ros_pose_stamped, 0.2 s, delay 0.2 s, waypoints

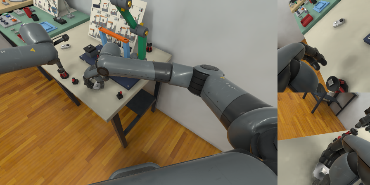R 564 119 17, 2 1 -100, 30 95 2, 37, tips 18 19 124, 26 72 125, 6 71 125, -14 43 56. L 681 292 90, -1 -1 -100, -82 -57 1, 63, tips 17 -7 123, 27 -86 124, 6 -87 124, -13 -40 66. Base. Head -11 54. Camera 122 -14 523, 57 -12 -81, -20 -98 0
right_pose: {position: {x: 0.5642, y: 0.1192, z: 0.0172}, orientation: {x: 0.152, y: 0.988, z: 0.006, w: 0.011}}
right_gripper: {position: 0.0367}
right_thumb: {thumb_x: 0.0181, thumb_y: 0.0187, thumb_z: 0.1236}
right_index: {index_x: 0.0258, index_y: 0.0723, index_z: 0.1248}
right_middle: {middle_x: 0.0056, middle_y: 0.0714, middle_z: 0.1249}
right_ring: {ring_x: -0.0135, ring_y: 0.0427, ring_z: 0.0564}
left_pose: {position: {x: 0.6811, y: 0.2916, z: 0.0897}, orientation: {x: 0.885, y: -0.465, z: -0.002, w: 0.004}}
left_gripper: {position: 0.0634}
left_thumb: {thumb_x: 0.0169, thumb_y: -0.0070, thumb_z: 0.1235}
left_index: {index_x: 0.0272, index_y: -0.0864, index_z: 0.1244}
left_middle: {middle_x: 0.0056, middle_y: -0.0873, middle_z: 0.1240}
left_ring: {ring_x: -0.0131, ring_y: -0.0401, ring_z: 0.0663}
base: {forward: 0.0000, left: 0.0000, turn_left: 0.000}
head: {pan: -0.199, tilt: 0.947}

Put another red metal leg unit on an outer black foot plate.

right_pose: {position: {x: 0.5644, y: 0.1192, z: 0.0166}, orientation: {x: 0.152, y: 0.988, z: 0.006, w: 0.011}}
right_gripper: {position: 0.0454}
right_thumb: {thumb_x: 0.0172, thumb_y: 0.0149, thumb_z: 0.1236}
right_index: {index_x: 0.0267, index_y: 0.0771, index_z: 0.1248}
right_middle: {middle_x: 0.0056, middle_y: 0.0771, middle_z: 0.1249}
right_ring: {ring_x: -0.0133, ring_y: 0.0404, ring_z: 0.0653}
left_pose: {position: {x: 0.6820, y: 0.2926, z: 0.0835}, orientation: {x: 0.885, y: -0.465, z: -0.002, w: 0.004}}
left_gripper: {position: 0.0583}
left_thumb: {thumb_x: 0.0169, thumb_y: -0.0110, thumb_z: 0.1235}
left_index: {index_x: 0.0272, index_y: -0.0839, index_z: 0.1244}
left_middle: {middle_x: 0.0056, middle_y: -0.0848, middle_z: 0.1240}
left_ring: {ring_x: -0.0133, ring_y: -0.0401, ring_z: 0.0664}
